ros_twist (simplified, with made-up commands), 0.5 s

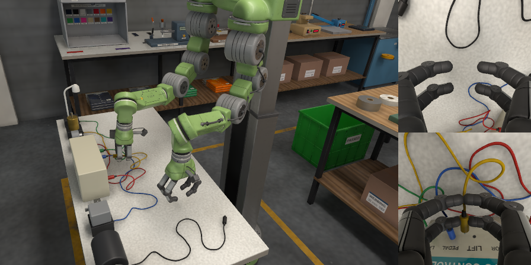R 514 66 65, 9 -11 -99, 7 99 -10, 0, tips 18 -8 131, 18 6 131, -18 11 129, -18 -13 129. L 388 401 105, 3 0 -100, 98 20 3, 32, tips 19 24 131, 18 -24 131, -18 -24 131, -18 24 131. Base. Camera 657 1135 795, -35 -79 -50, -92 38 5

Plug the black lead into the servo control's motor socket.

right_twist: {linear: {x: 0.052, y: 0.014, z: -0.031}, angular: {x: -0.10, y: 0.23, z: 0.16}}
right_gripper: {position: 0.000}
right_thumb: {thumb_x: 0.000, thumb_y: 0.000, thumb_z: 0.000}
right_index: {index_x: 0.000, index_y: 0.000, index_z: 0.000}
right_middle: {middle_x: 0.000, middle_y: 0.000, middle_z: 0.000}
right_ring: {ring_x: 0.000, ring_y: 0.000, ring_z: 0.000}
left_twist: {linear: {x: -0.164, y: 0.126, z: -0.044}, angular: {x: 0.00, y: 0.03, z: -0.93}}
left_gripper: {position: 0.032}
left_thumb: {thumb_x: 0.000, thumb_y: 0.000, thumb_z: 0.000}
left_index: {index_x: 0.000, index_y: 0.000, index_z: 0.000}
left_middle: {middle_x: 0.000, middle_y: 0.000, middle_z: 0.000}
left_ring: {ring_x: 0.000, ring_y: 0.000, ring_z: 0.000}
cmd_vel: {linear: {x: 0.000, y: 0.000}, angular: {z: 0.000}}
